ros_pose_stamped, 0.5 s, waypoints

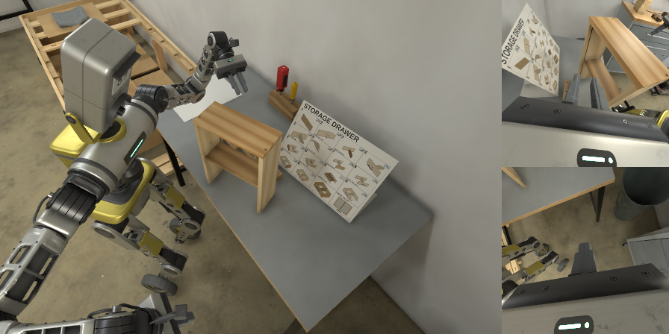R 423 -374 261, 33 34 -88, 72 -70 0, 0. L 340 348 359, 62 -64 -46, -72 -69 0, 20. Base. Camera 596 -438 1001, -16 58 -80, 96 27 0
right_pose: {position: {x: 0.4228, y: -0.3742, z: 0.2615}, orientation: {x: -0.893, y: -0.377, z: -0.226, w: 0.097}}
right_gripper: {position: 0.0000}
left_pose: {position: {x: 0.3398, y: 0.3483, z: 0.3594}, orientation: {x: 0.786, y: -0.333, z: 0.479, w: 0.204}}
left_gripper: {position: 0.0202}
base: {forward: 0.0000, left: 0.0000, turn_left: 0.000}

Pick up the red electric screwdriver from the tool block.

right_pose: {position: {x: 0.4227, y: -0.3741, z: 0.2326}, orientation: {x: -0.893, y: -0.377, z: -0.226, w: 0.097}}
left_pose: {position: {x: 0.3398, y: 0.3483, z: 0.3302}, orientation: {x: 0.786, y: -0.333, z: 0.479, w: 0.204}}
